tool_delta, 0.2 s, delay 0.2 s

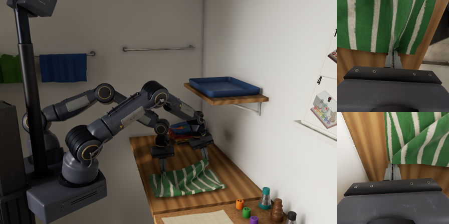R 181 654 1455, 26 96 6, -94 26 -22, 2. L -35 701 1427, 0 100 0, -97 0 -23, 2. Base. Camera 729, 0 27 96, 100 1 0

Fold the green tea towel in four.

R494501500504501500498 L500500501501500500499 B500500500
